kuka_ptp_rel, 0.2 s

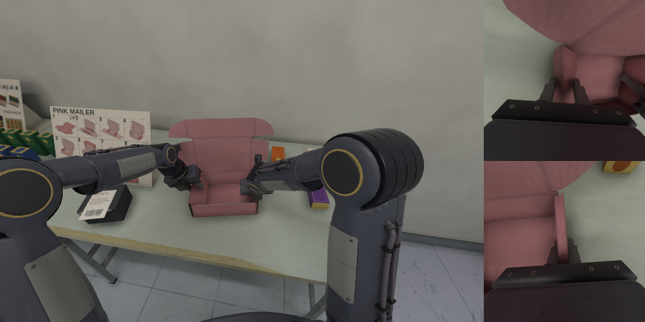R joints -34 35 -22 107 -44 23 55, 535 -120 22, 48 -4 -88, -7 -100 0, 13. L joints -9 33 2 91 -9 42 8, 553 98 59, 25 -29 -92, -14 -96 26, 34. Torso joints 368. Base. Camera 55 -10 610, 75 -10 -66, -13 -99 0

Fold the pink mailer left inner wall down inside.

R: GRIP(9.7)
L: PTP_REL {A1 -7.80, A2 -0.44, A3 -6.90, A4 4.53, A5 -7.87, A6 -7.08, A7 8.95}
L: GRIP(28.9)
